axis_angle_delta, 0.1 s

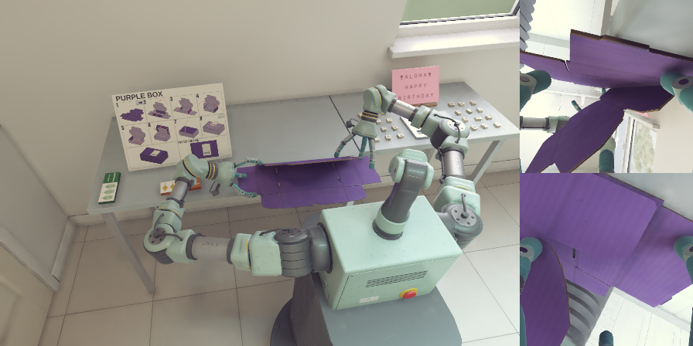R 486 -148 859, -43 31 -85, -28 -94 -20, 142, tips 0 -76 149, 68 39 147, -71 41 147. L 462 264 851, 10 -87 -47, 74 39 -55, 117, tips 0 66 146, 58 -33 147, -58 -33 146. Base. Camera -359 353 1724, 69 -10 -72, -16 -99 -2

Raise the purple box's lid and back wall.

right position: 0.9 0.2 0.1; rotation: 0.56 0.17 -0.81 12.4; gripper: 14.1; thumb: 0.0 0.2 0.1; index: 0.0 0.0 0.0; middle: 0.0 0.0 0.0
left position: 0.2 0.3 -0.6; rotation: 0.24 0.87 0.42 1.4; gripper: 12.9; thumb: 0.0 1.8 -0.5; index: 0.0 0.0 0.0; middle: 0.0 0.0 0.0
base: 0.0 0.0 0.0
